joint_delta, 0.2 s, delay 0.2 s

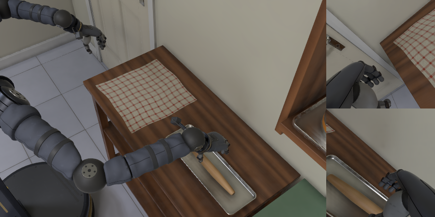R joints 30 76 -26 67 86 -54 -15, 527 -643 896, 0 1 -100, 100 -8 0, 66, tips 15 6 125, 21 87 126, 4 88 125, -12 88 122, -27 89 109. L joints 73 34 -79 106 44 -77 62, 567 76 913, 0 0 -100, -98 18 0, 42, tips 15 -19 124, 21 -75 125, 4 -76 125, -12 -76 122, -28 -78 109. Torso joints 663. Base. Camera -47 -1044 1955, 43 48 -76, 73 -69 -2

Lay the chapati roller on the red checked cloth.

R485487497488498525491501t500500500i500500500m500500500r500500500l500501500 L501500501500501498500501t500500500i500501500m500500500r500500500l500499500 B500500500
